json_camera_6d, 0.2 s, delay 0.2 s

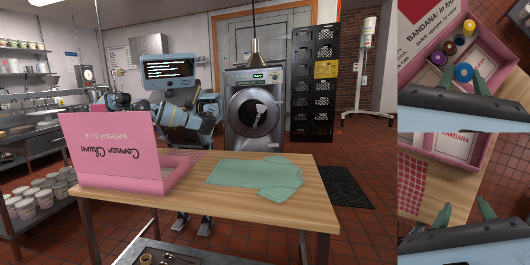R -418 8 1299, 11 99 3, -98 12 -16, 60. L -342 71 1036, -42 90 13, -18 -22 96, 41. Base. Camera 436, -7 -97 -24
{"right": {"position": [-0.418, 0.008, 1.299], "rotation": [0.163, 0.016, -0.986, -0.980, 0.115, -0.161], "gripper": 0.060}, "left": {"position": [-0.342, 0.071, 1.036], "rotation": [-0.890, -0.381, -0.252, -0.177, -0.222, 0.959], "gripper": 0.041}, "base": [0.000, 0.000, 0.000]}

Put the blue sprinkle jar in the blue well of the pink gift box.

{"right": {"position": [-0.418, 0.008, 1.299], "rotation": [0.163, 0.016, -0.986, -0.980, 0.116, -0.161], "gripper": 0.060}, "left": {"position": [-0.393, 0.088, 1.017], "rotation": [-0.881, -0.373, -0.291, -0.223, -0.214, 0.951], "gripper": 0.032}, "base": [0.000, 0.000, 0.000]}
